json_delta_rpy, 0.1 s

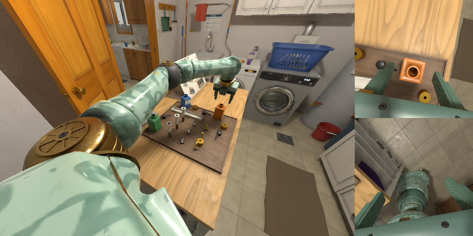R 432 -115 260, 0 0 -100, 0 -100 0, 110. L 685 407 144, 31 15 -94, 38 -92 -2, 70. Base. Head 55 39. Camera 129 70 489, 45 63 -63, 82 -57 0

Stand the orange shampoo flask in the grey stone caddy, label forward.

{"left": {"position": {"x": 0.2, "y": 0.1, "z": -4.3}, "rotation": {"roll": -0.1, "pitch": -0.2, "yaw": 0.3}}}
